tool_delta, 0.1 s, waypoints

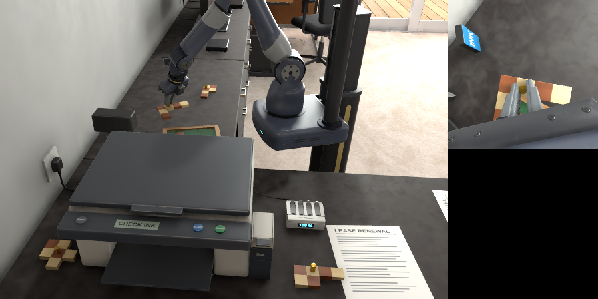R -218 733 1475, -30 91 28, 65 -1 76, 13. Base. Camera 855, 0 54 84, 100 0 0

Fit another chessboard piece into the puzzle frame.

R469492493493500516487
